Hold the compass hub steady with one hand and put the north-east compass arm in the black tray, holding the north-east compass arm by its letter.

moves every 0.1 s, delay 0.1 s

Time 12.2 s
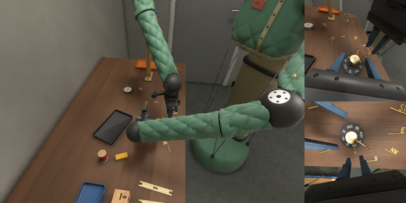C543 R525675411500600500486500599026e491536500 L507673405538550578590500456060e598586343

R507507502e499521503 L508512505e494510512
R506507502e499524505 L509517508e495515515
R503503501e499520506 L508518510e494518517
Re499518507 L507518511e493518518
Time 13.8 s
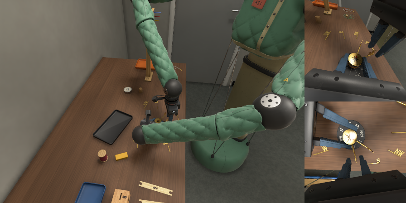C543 R526683411500600500486500599026e491549504 L511686411538550578590500456040e598594347

R499507501e501519504 L501499501500500500490
L501499501500500500490
hold
hold
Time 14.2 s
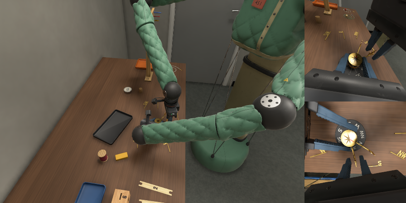C543 R526686411500600500487500599026e491554505 L511686411538550578590500456040e599594347

R501499500
hold
hold
hold
R501498501500500500474
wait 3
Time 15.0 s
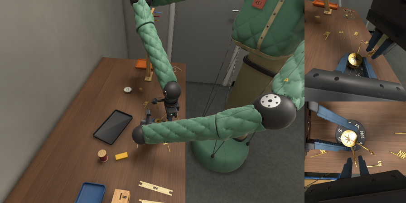C543 R526686411500600500487500599009e491554505 L511686411538550578590500456040e598594347

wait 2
R503499501
R506499501
R510499502
R513499502
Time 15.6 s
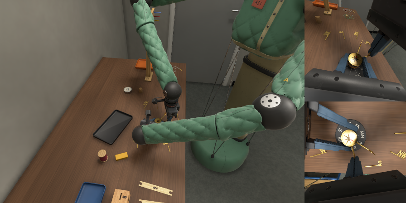C543 R526686411500600500487500599001e491554505 L511686411538549578590500456040e598594347

R513499502
R512499502
R510494504
R505486508501501500500
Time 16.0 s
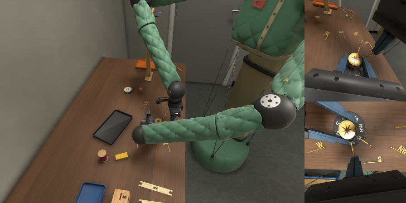C543 R531686412500600500486500599001e491554504 L511686411538549578590500456040e598594347

R494478513502501501500
R483472518503500501500
R472471521504500500500
R463474520505500500500e496481517
